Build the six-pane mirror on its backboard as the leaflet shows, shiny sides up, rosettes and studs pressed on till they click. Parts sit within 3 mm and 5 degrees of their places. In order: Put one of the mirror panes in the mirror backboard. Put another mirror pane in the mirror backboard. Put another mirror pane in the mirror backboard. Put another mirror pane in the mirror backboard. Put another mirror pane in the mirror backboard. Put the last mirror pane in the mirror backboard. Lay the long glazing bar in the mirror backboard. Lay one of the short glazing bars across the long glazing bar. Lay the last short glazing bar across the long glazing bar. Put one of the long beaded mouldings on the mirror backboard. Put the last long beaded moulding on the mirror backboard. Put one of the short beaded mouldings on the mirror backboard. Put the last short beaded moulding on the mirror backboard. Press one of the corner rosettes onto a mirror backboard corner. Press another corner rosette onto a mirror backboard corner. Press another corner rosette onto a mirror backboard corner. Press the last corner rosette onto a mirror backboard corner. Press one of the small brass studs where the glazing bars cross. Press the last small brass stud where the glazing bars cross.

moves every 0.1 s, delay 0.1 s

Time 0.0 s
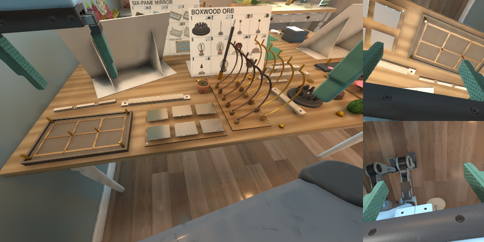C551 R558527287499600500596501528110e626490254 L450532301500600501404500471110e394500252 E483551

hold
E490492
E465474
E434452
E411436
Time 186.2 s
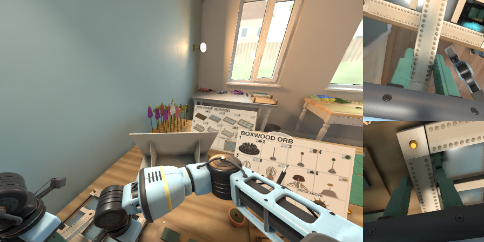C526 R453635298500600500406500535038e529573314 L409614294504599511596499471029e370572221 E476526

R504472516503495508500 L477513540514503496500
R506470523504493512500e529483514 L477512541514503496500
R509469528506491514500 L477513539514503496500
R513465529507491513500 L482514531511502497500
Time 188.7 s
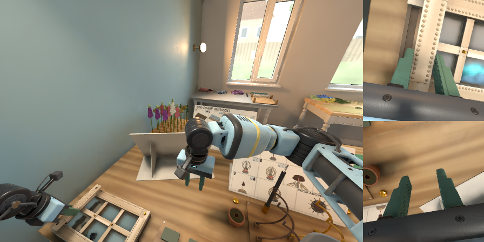C526 R508600324500600500407499536038e585554319 L394628320515591540593500464029e373580222 E476526

L493502502500499500500
L487504504
L487504505
L490504504
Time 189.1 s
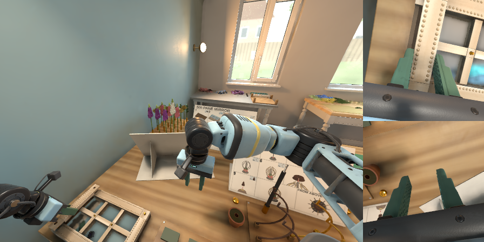C526 R508600324500600500407499536038e585554319 L391629321515591539594500465029e374580222 E476526

L494506502
L498508501
L500508500
L500506500
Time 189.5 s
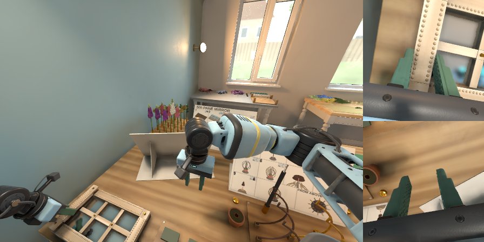C526 R508600324500600500407499536038e585554319 L389633322515591540594500465029e374581223 E476526

L499506500
L500507500
L500508500
L500507500
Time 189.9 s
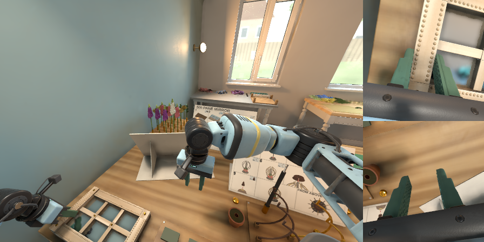C526 R508600324500600500407499536038e585554319 L388636322515591540594500465029e375582223 E476526

L500504500
hold
hold
R498488502503501502500 L500502500499500500510
R497474503508503505500e504486499 L500501500499500500509
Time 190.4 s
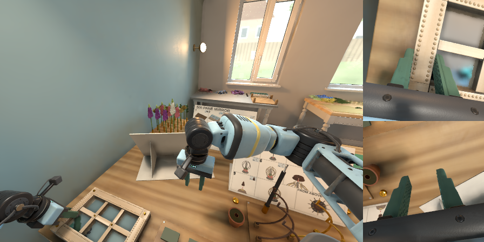C526 R508600324499600500407499536038e585554319 L388636322514590540594501465029e375583223 E476526

R497463504511505507500e509481497 L500492500e498494500
R499456505513507509500e512479495 L500481500
R505454507513509510500 L499474500
R513458507512510509500 L501476499500500500500
